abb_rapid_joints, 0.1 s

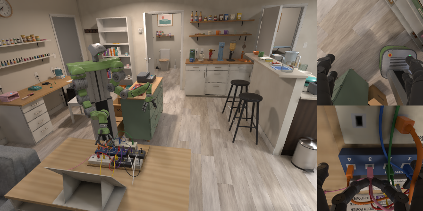R joints -7 -8 50 71 22 -116 -5, 567 -209 864, 32 -24 -92, 68 74 4, 126, tips 18 -83 142, 18 82 143, -18 10 144, -18 -9 143. L joints 34 -38 92 64 75 -164 131, 363 385 940, 0 0 -100, 0 -100 0, 126, tips 18 74 147, 18 -74 147, -18 -74 147, -18 74 147. Torso joints 697. Base. Camera 1822 -496 1775, -75 51 -43, 58 81 -4
T_ROB_R: MoveAbsJ [-6.9,-8.4,49.6,70.8,22.4,-116.1,-5.2], vmax, fine, tool0;
T_ROB_R: g_MoveTo 126.1;
T_ROB_R: Set_thumb [18.2,-83.4,141.9];
T_ROB_R: Set_index [18.4,82.0,143.0];
T_ROB_R: Set_middle [-18.4,9.6,144.5];
T_ROB_R: Set_ring [-18.4,-8.8,143.0];
T_ROB_L: MoveAbsJ [33.6,-38.3,92.0,64.5,74.5,-164.3,130.9], vmax, fine, tool0;
T_ROB_L: g_MoveTo 126.1;
T_ROB_L: Set_thumb [18.4,74.0,146.6];
T_ROB_L: Set_index [18.4,-74.1,146.5];
T_ROB_L: Set_middle [-18.4,-74.1,146.5];
T_ROB_L: Set_ring [-18.4,74.1,146.5];
Set_torso [696.5];
Set_base [0.0,0.0,0.0];

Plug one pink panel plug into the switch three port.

T_ROB_R: MoveAbsJ [-6.9,-8.2,49.2,70.5,22.2,-115.7,-5.4], vmax, fine, tool0;
T_ROB_R: g_MoveTo 125.7;
T_ROB_R: Set_thumb [18.2,-83.3,141.9];
T_ROB_R: Set_index [18.4,82.1,142.9];
T_ROB_R: Set_middle [-18.4,-3.5,139.0];
T_ROB_R: Set_ring [-18.4,5.6,136.4];
T_ROB_L: MoveAbsJ [33.5,-38.3,92.0,64.3,74.5,-164.3,131.0], vmax, fine, tool0;
Set_base [0.2,0.0,0.0];
